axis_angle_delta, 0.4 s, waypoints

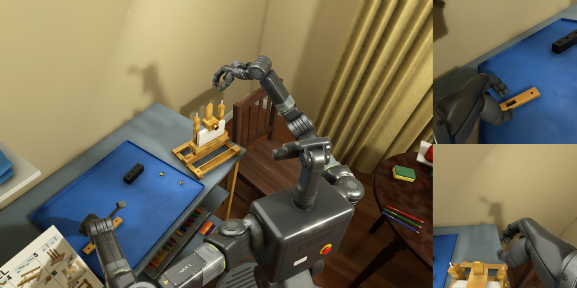R 654 4 374, 14 47 -87, 99 -2 15, 20, tips 15 29 124, 24 64 125, 7 64 125, -10 40 66, -22 39 60. L 363 595 65, 11 -18 -98, -85 -53 0, 34, tips 15 -22 124, 24 -72 125, 6 -71 125, -10 -40 66, -21 -39 60. Base. Camera -299 520 1137, 61 -34 -72, -42 -90 7

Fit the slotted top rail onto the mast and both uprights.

right position: 0.0 0.0 0.0; thumb: 0.0 0.0 0.0; index: 0.0 0.1 0.0; middle: 0.0 0.0 0.0; ring: 0.0 0.0 0.0; little: 0.0 0.0 0.0
left position: 0.7 0.4 -4.5; rotation: 0.25 -0.09 -0.96 0.8; gripper: 3.4; thumb: 0.0 0.0 0.0; index: 0.0 0.0 0.0; middle: 0.0 0.0 0.0; ring: 0.0 0.0 0.0; little: 0.0 0.0 0.0
base: 0.0 0.0 0.0
